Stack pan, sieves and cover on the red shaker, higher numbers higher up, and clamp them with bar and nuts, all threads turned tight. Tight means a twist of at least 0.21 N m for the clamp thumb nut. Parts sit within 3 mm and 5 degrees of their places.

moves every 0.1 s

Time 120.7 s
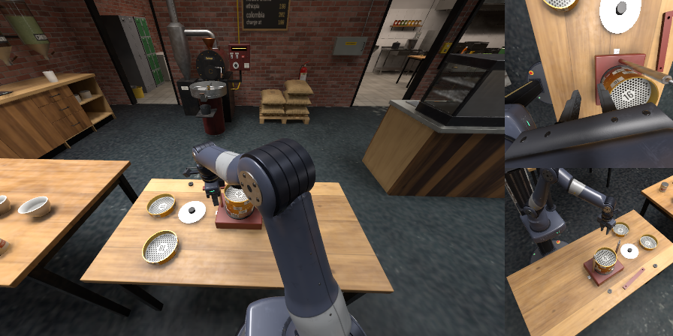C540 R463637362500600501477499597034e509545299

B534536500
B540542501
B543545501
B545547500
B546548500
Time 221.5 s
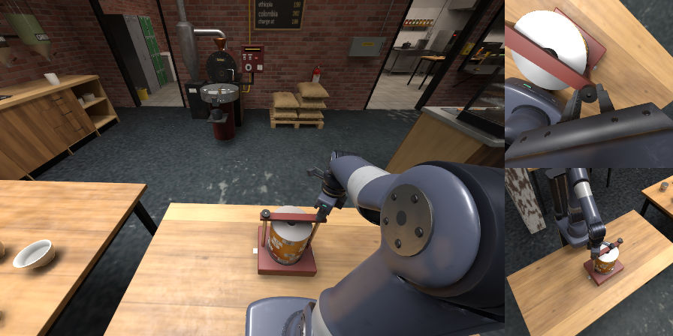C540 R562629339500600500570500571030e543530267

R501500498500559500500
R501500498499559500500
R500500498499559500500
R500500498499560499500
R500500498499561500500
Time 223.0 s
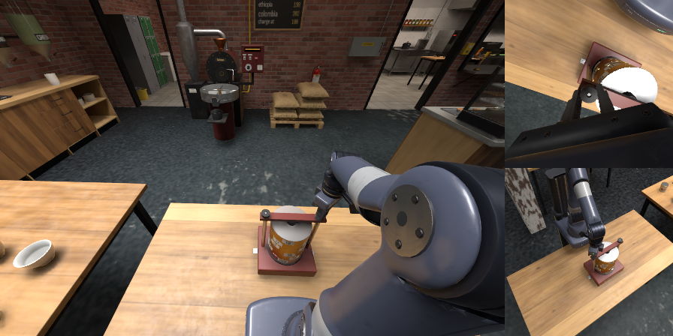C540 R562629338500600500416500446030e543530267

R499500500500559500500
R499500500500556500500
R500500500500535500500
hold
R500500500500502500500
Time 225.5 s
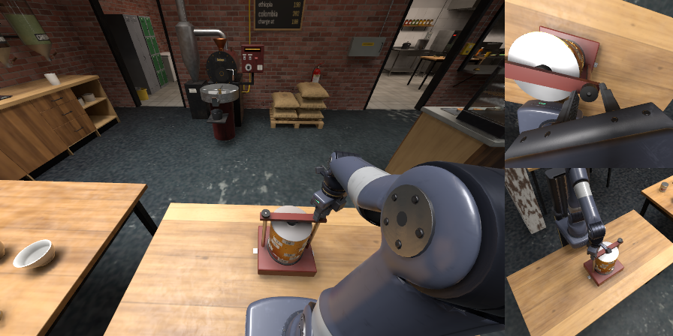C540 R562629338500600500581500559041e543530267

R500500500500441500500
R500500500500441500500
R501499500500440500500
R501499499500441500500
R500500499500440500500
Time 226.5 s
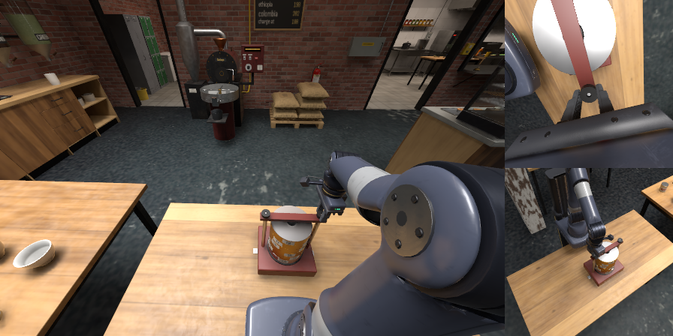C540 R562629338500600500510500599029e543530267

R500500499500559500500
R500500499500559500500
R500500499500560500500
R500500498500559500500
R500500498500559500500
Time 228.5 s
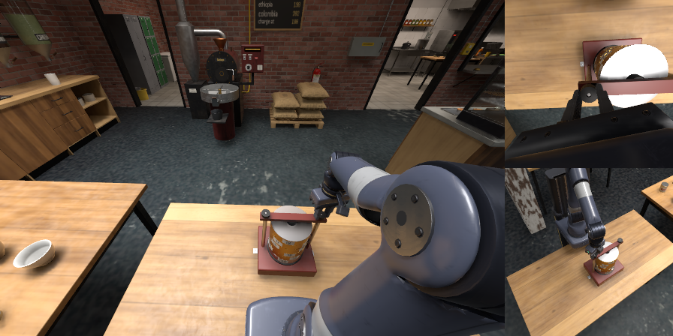C540 R562630338500600500401500488029e543530267

R500500499500534500500
R500500499500512500500
hold
hold
R500500499500475500512
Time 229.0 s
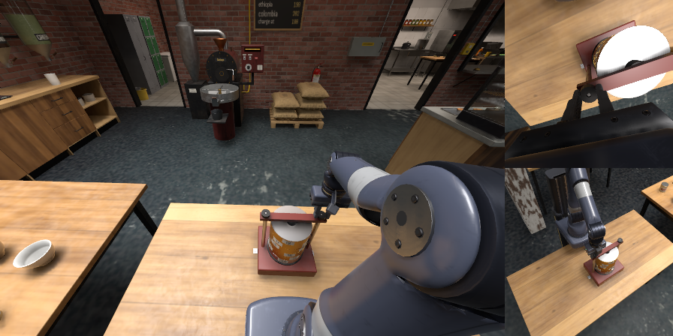C540 R562630338500600500400500504029e543530267

R500500499500450500500
R500500499500441500500
R500499500500440500500
R500499500500441500500
R501500500500441501500
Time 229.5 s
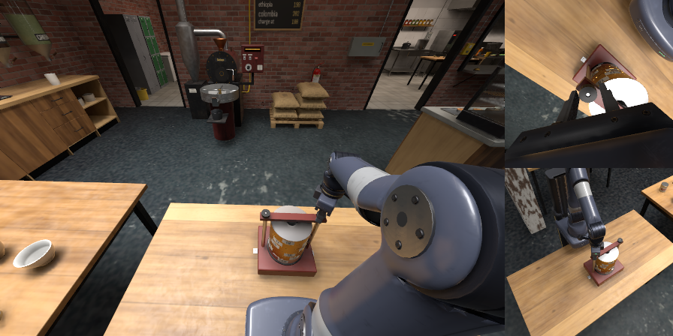C540 R562629338500600500452500413041e543530267

R501500500500441501500
R500500500500440500500
R500500500500441500500
R500500500500441500500
R501500500500440500500
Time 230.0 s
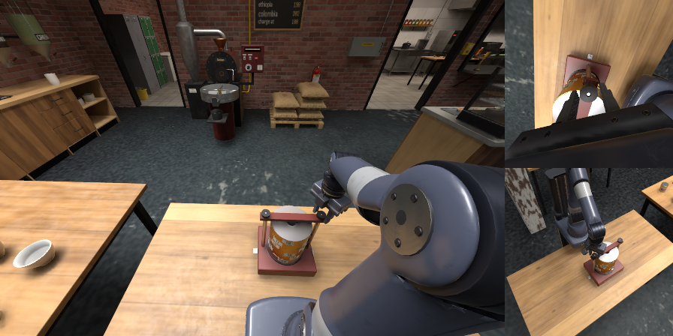C540 R562630338500600500558500419041e543530267

R501499499500441500500
R500499499500441500500
R500500500500441500500
R500500500500440500500
R501500500500441501500
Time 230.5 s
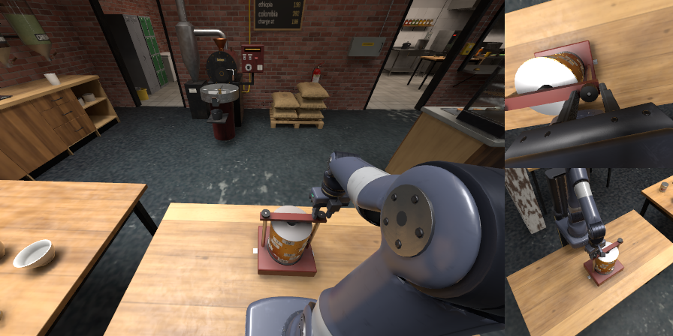C540 R562630338500600500598500518041e543530267

R500500500500440501500
R500500500500441500500
R500499499500440500500
R501499499500441500500
R501500500500441500500
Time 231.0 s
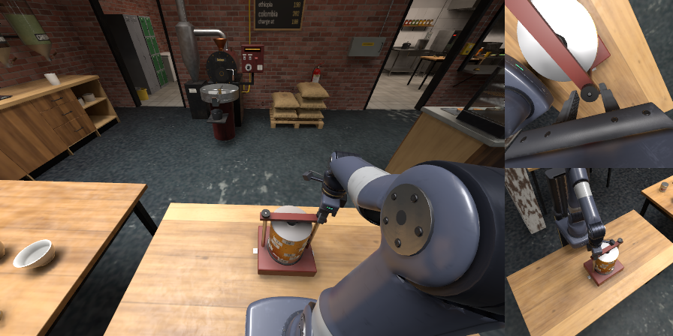C540 R562630338500600500527500596041e543530267

R500500500500441500500
R500500500500440500500
R500500499500448500460
R500500500500489500500
R501499500500532500500
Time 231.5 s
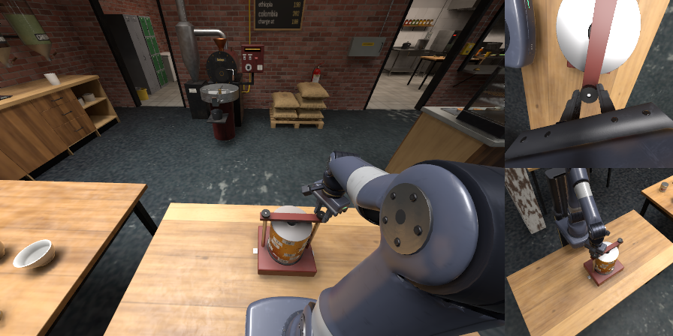C540 R562630338500600500465501594031e543530267

R501499499500551500500
R501499499500554500500
R501500499500556500500
R501500499500555499500
R501500498500555499500
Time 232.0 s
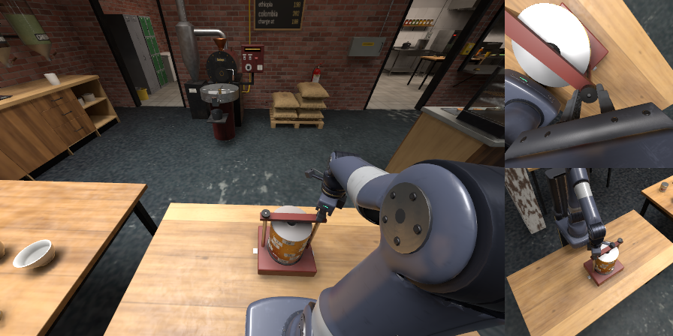C540 R562630339500600500561500579031e543530267

R501500498500555499500
R501500498500556499500
R501500498500555499500
R500500498500556499500
R500500498500556499500
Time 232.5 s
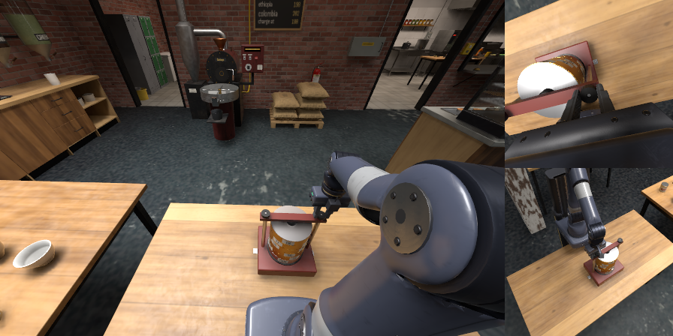C540 R562630339500600500599500488031e543530267

R500500498499555499500
R500500498499556500500
R500500498499555500500
R499500498499555500500
R499500498499554500500
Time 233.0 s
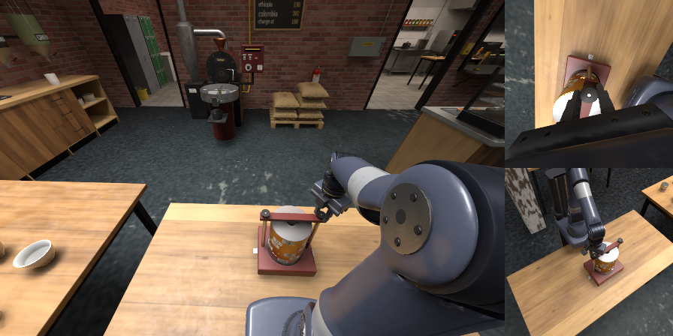C540 R562630339500600501541501409031e543530267

R499500498499555500500
R499500498499556500500
R499500498499556500500
R499500499499555500500
R499500499499556500500
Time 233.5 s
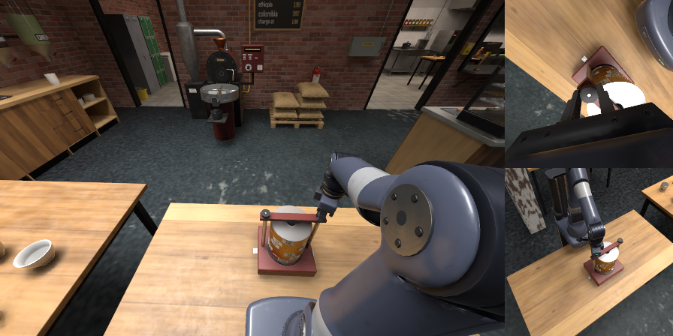C540 R562630338500600500443501418031e543530267

R499500499499556500500
R500500499500553500500
R500500499500532500500
hold
R500500499500503500500
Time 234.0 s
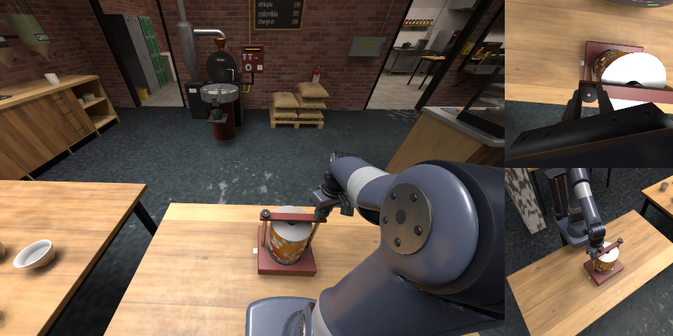C540 R562630338500600500407500464029e543530267

hold
R500500499500502500525
hold
hold
hold
hold
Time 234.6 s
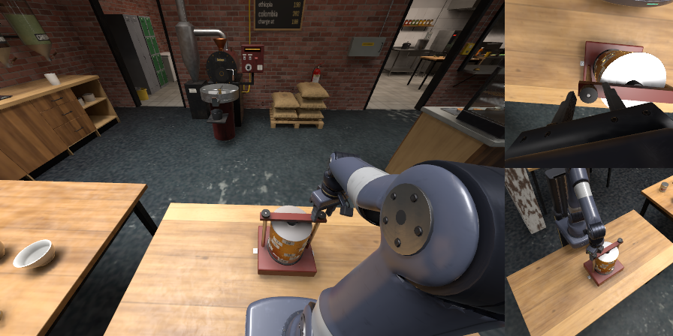C540 R562630338501600500406500465054e543530267

hold
hold
hold
R500487498
R499472496
R497458487
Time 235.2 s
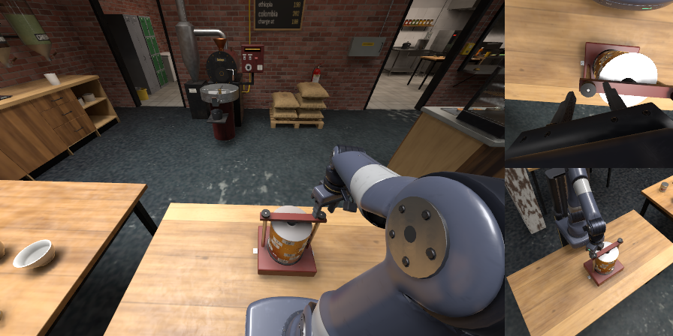C540 R562622337501600500406501466054e542530263

R495451478
R494454473
R494466474
R496479481
R498488487
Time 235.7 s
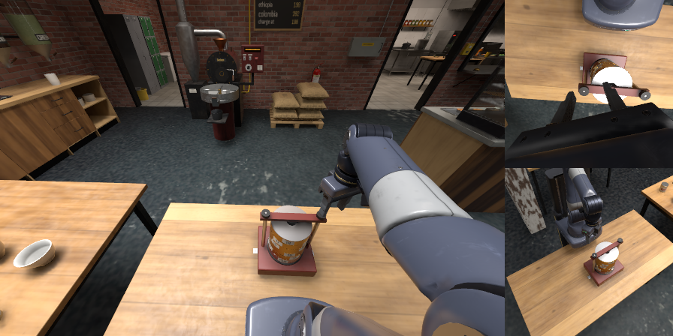C540 R559603325501600501406501466054e537531245

R499495494
hold
hold
hold
hold
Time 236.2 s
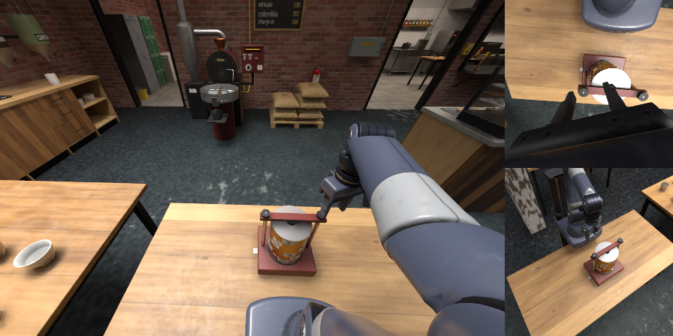C540 R559602324501600500406501466054e536531243

hold
hold
hold
hold
hold
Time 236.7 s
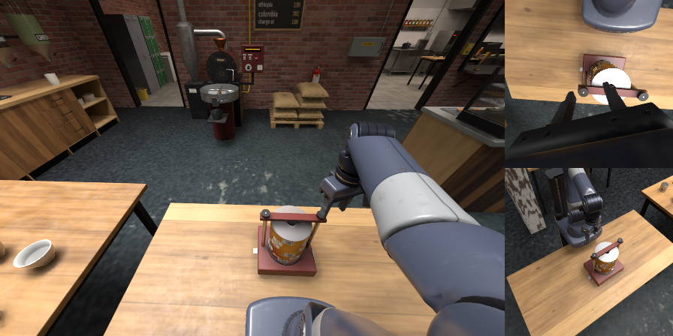C540 R559602324501600500406501466054e536531243

done
